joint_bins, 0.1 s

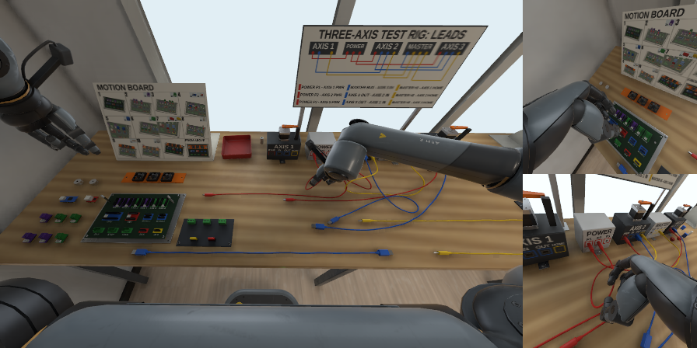R joints 56 78 -63 123 -126 78 -60, 489 -191 72, 10 32 -94, 62 -76 -19, 11, tips 18 27 108, 26 65 109, 6 44 75, -13 41 66. L joints 118 121 -102 117 -95 93 -97, 422 401 284, -2 -25 -97, -41 -88 23, 20, tips 16 -28 124, 25 -65 124, 6 -65 124, -13 -41 66. Torso joints 651. Base. Camera 126 1 559, 62 0 -78, 1 -100 0

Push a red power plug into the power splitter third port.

127 131 126 135 121 118 116 30 128 128 128 128 128 128 128 128 128 128 128 128 128 128 128 128 128 128 128 52 128 128 128 128 128 128 128 128 128 128 128 128 128 128 128 128
